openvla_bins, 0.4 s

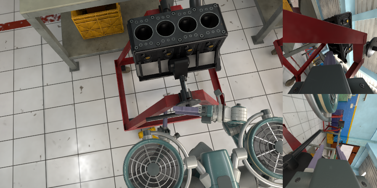R 145 66 894, -94 -5 34, -31 -31 -90, 41. L 134 97 1228, 1 -98 -21, 20 21 -96, 0. Camera 1690, -6 -29 -96

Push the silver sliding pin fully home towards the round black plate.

167 68 134 133 107 131 5 128 128 128 128 128 128 0
